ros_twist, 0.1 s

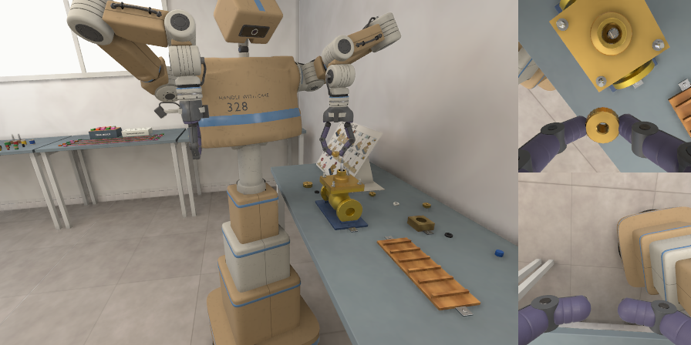R 326 -248 316, 0 0 -100, -97 23 0, 18, tips 0 -18 131, 0 17 131. L 314 200 265, 0 0 -100, 72 69 0, 19, tips 0 17 146, 0 -19 146. Base. Camera 1005 -330 504, -88 33 -34, 36 93 -5

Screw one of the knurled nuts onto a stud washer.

right_twist: {linear: {x: 0.000, y: 0.000, z: 0.000}, angular: {x: 0.00, y: 0.00, z: 0.00}}
right_gripper: {position: 0.018}
right_thumb: {thumb_x: 0.000, thumb_y: 0.000, thumb_z: 0.000}
right_index: {index_x: 0.000, index_y: 0.000, index_z: 0.000}
left_twist: {linear: {x: -0.009, y: 0.005, z: -0.083}, angular: {x: 0.00, y: 0.01, z: 0.26}}
left_gripper: {position: 0.005}
left_thumb: {thumb_x: 0.000, thumb_y: 0.000, thumb_z: 0.000}
left_index: {index_x: 0.000, index_y: 0.000, index_z: 0.000}
cmd_vel: {linear: {x: 0.000, y: 0.000}, angular: {z: 0.01}}
